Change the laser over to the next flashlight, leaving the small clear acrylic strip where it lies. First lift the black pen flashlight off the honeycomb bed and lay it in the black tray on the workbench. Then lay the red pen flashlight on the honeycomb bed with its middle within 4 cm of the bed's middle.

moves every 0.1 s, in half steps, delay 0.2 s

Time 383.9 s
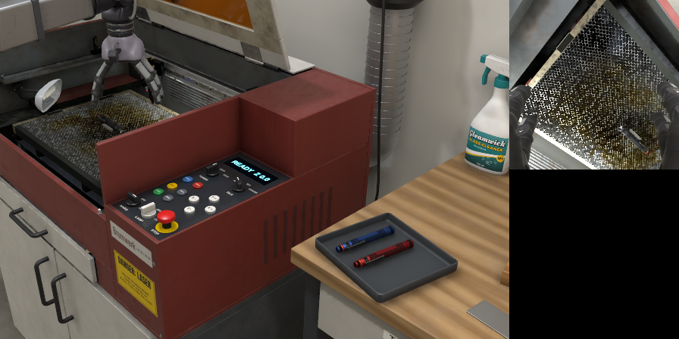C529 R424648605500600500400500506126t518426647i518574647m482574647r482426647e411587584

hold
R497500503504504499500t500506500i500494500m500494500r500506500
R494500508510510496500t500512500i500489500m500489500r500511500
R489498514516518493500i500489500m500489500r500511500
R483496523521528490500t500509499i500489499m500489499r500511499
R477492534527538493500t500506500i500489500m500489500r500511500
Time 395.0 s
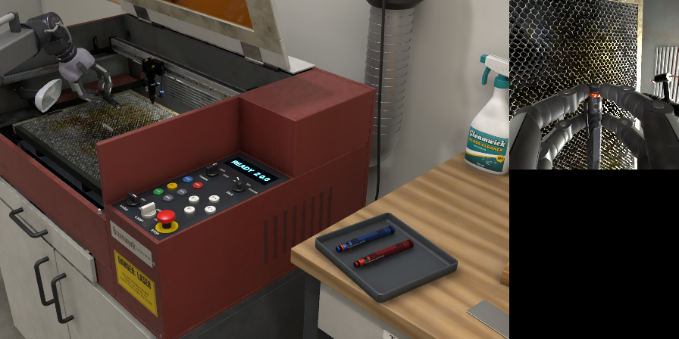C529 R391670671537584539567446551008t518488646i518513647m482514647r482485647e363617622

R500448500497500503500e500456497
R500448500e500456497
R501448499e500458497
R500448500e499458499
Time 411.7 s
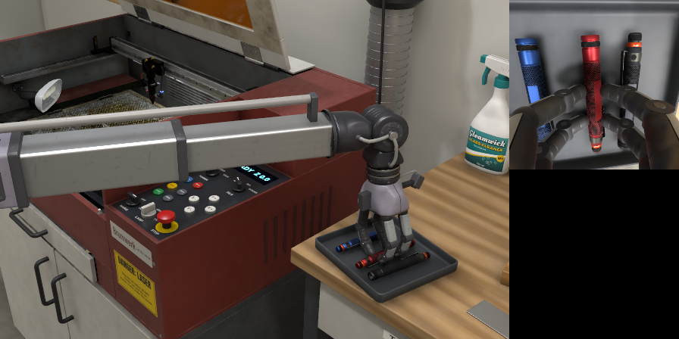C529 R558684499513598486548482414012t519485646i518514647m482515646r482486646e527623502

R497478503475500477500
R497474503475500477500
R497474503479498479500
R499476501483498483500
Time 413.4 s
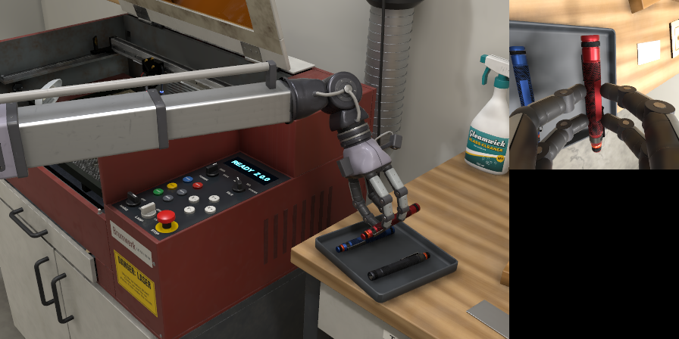C529 R558663499538583459539446425012t519485646i518514647m482515646r482486646e512611516

R500448500e500456503
R500446500e500456503
R500448500e501456501
R500450500e501458501
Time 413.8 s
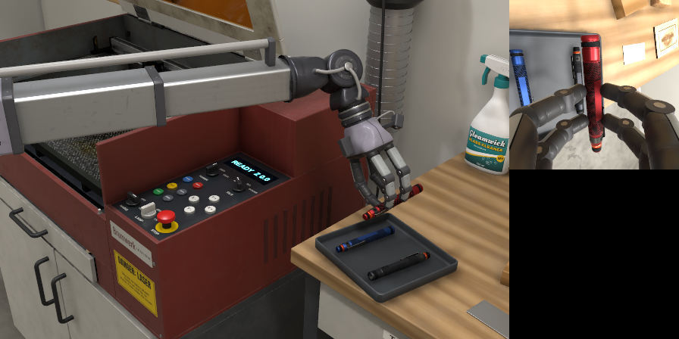C529 R558653499538583459538446425012t519485646i518514647m482515646r482486646e512601516

R500450500e501456501
R500452500e503458500
R501460499e506456497
R501474499e506472497
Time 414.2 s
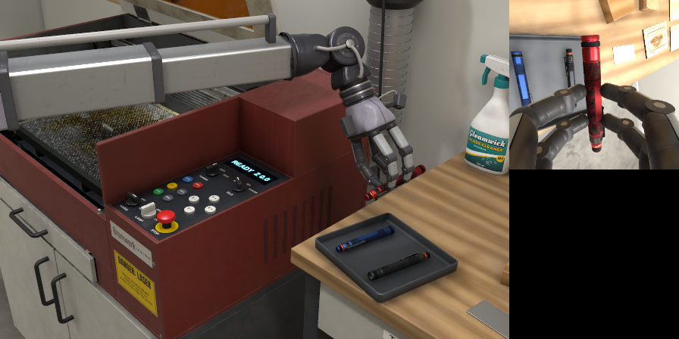C529 R558643499538583459539446425012t519485646i518514647m482515646r482486646e512591516

R500492500
hold
hold
hold
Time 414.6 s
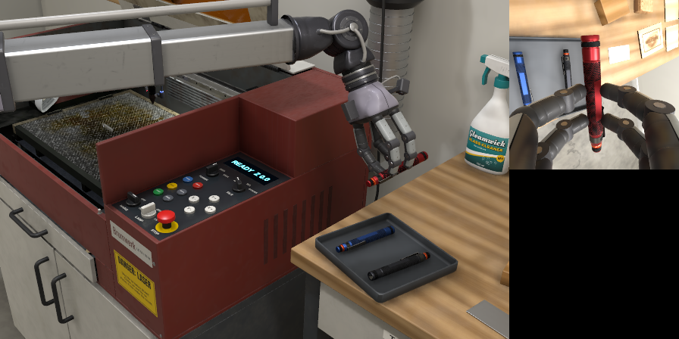C529 R559639499537584460539447425012t519485646i518514647m482515646r482486646e512587515

R490500510500496500500
R480500523500490500500
R465500535499484501500
R449500545499478501500
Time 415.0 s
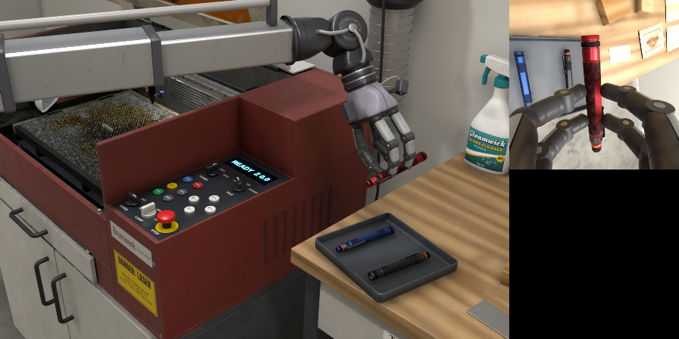C529 R557639500538584461541447426012t519485646i518514647m482515646r482486646e510587517

R432500562499472501500
R419500575499466501500
R412500582497462500500
R405496586496460499500
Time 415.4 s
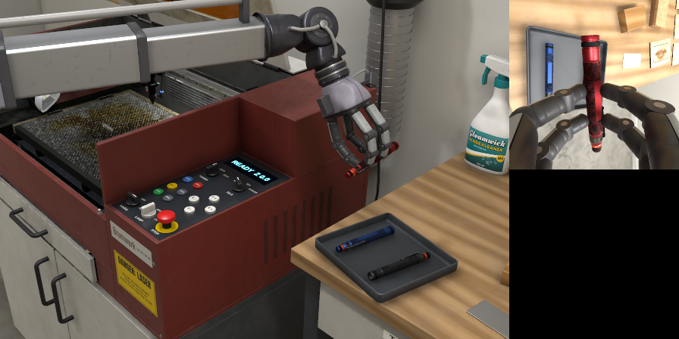C529 R545639512543584468554447435012t519485646i518514647m482515646r482486646e493587524

R404490588494458494500
R402482589492458489500
R404476585490460482500
R405472586492460480500
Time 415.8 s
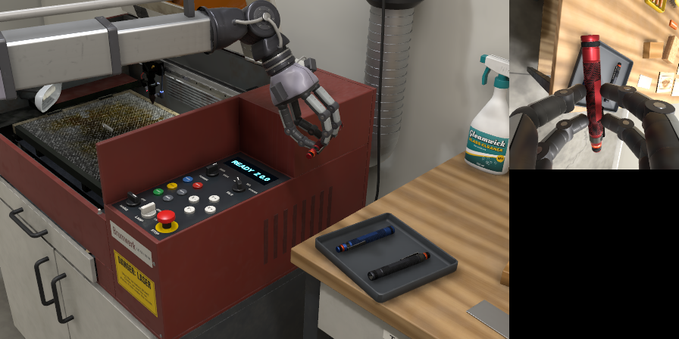C529 R525637532554581479570443457012t519485646i518514647m482515646r482486646e466587534

R404472588494460480500
R405476586494460483500
R405486586494460489500
R407494588496460496500
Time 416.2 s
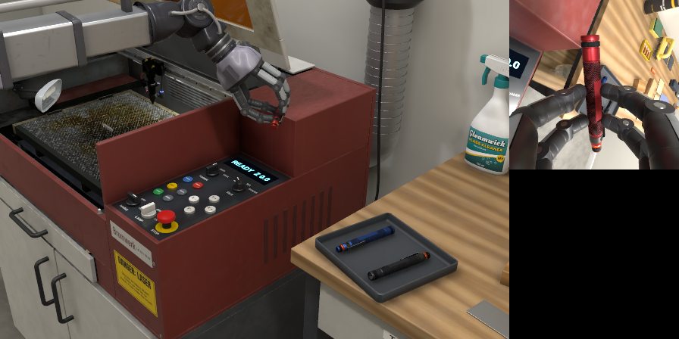C529 R504631552570571493570430483012t519485646i518514647m482515646r482486646e438587542

R408498586497460500500
R408500586497460500500
R408502586497460500500
R408502586497460500500
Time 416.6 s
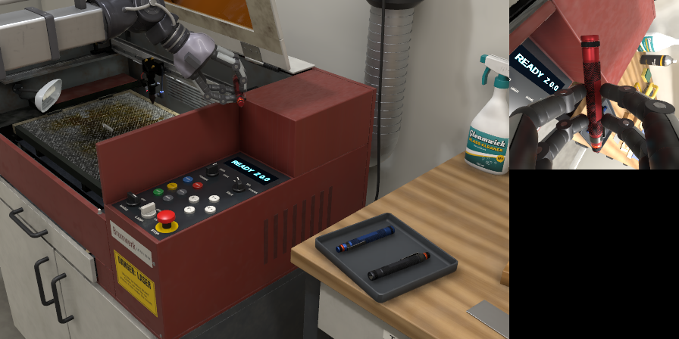C529 R483630572571569513569427507012t519485646i518514647m482515646r482486646e419587547

R410502585497460500500
R407502588496458499500
R408506586494458500500
R410510588493460504500
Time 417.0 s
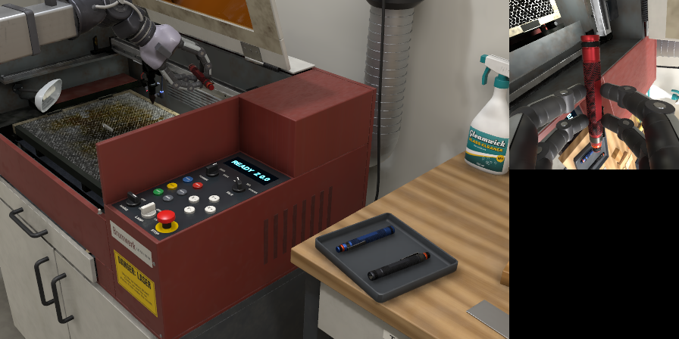C529 R463630592565569531562428529012t519485646i518514647m482515646r482486646e405587554

R410520588490460510500
R408528589486458514500
R412532588482460516500
R410534591479460516500
